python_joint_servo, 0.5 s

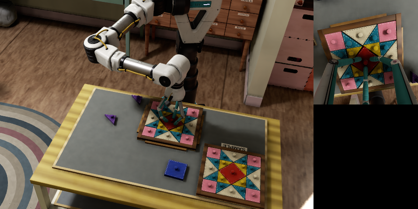R joints 80 49 -74 103 -98 97 23, 508 -174 857, -1 0 -100, -87 -49 1, 30, tips 0 -22 199, 18 11 199, -18 10 199. Torso joints 289. Base. Camera 1579 -434 1992, -71 13 -69, 13 99 5
arm.servo_j([1.403, 0.850, -1.298, 1.790, -1.717, 1.688, 0.396])
arm.gripper.move(0.030)
arm.move_thumb(0.000, -0.022, 0.199)
arm.move_index(0.018, 0.011, 0.199)
arm.move_middle(-0.018, 0.010, 0.199)
torso.move(0.289)
base.move(0.000, 0.000, 0.000)

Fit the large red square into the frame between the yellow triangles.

arm.servo_j([1.444, 0.846, -1.275, 1.797, -1.686, 1.734, 0.406])
arm.gripper.move(0.028)
arm.move_thumb(0.000, -0.021, 0.200)
arm.move_index(0.018, 0.010, 0.200)
arm.move_middle(-0.018, 0.011, 0.200)
